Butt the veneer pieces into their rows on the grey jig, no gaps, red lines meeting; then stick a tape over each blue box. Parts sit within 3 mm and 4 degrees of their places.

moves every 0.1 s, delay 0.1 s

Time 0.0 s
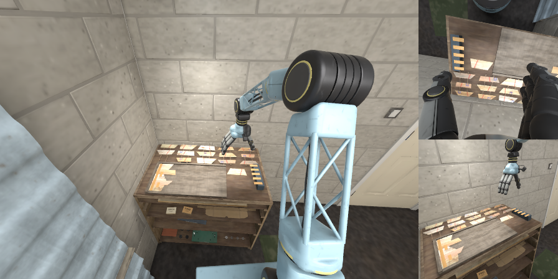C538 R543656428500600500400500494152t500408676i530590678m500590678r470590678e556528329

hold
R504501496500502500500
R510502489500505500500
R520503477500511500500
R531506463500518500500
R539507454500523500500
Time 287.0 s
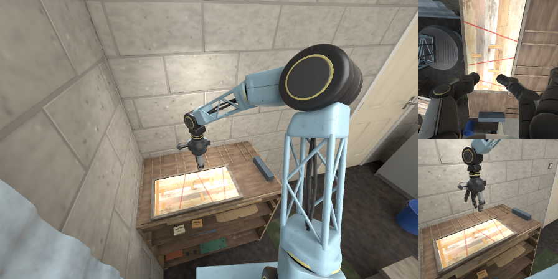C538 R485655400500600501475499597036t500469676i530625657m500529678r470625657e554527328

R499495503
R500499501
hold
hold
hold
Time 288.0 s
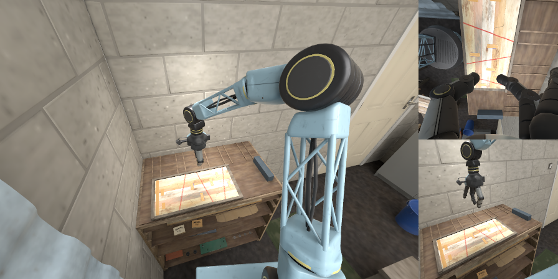C538 R484652402500600500475500597036t500469676i530625657m500529678r470625657e554527328

done
